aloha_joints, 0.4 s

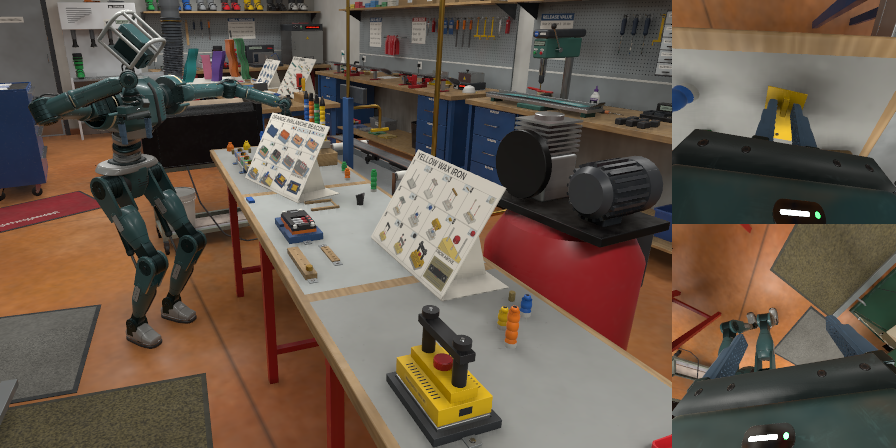R joints 109 75 -86 118 -74 108 -134, 358 -333 232, 0 0 -100, 0 -100 0, 110. L joints 94 74 -115 54 -77 74 102, 409 650 18, -2 0 -100, 83 55 -1, 20. Torso joints 393. Base. Camera 1835 -1767 622, -40 85 -36, 91 42 -1
[1.634, 1.297, -1.999, 0.950, -1.348, 1.298, 1.778, 0.18, 1.907, 1.303, -1.494, 2.052, -1.295, 1.879, -2.345, 1.00, 0.393, 0.000, 0.000, 0.000]

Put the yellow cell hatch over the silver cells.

[1.633, 1.297, -1.999, 0.950, -1.348, 1.298, 1.778, 0.00, 1.907, 1.304, -1.494, 2.052, -1.295, 1.879, -2.345, 1.00, 0.393, 0.000, 0.000, 0.000]
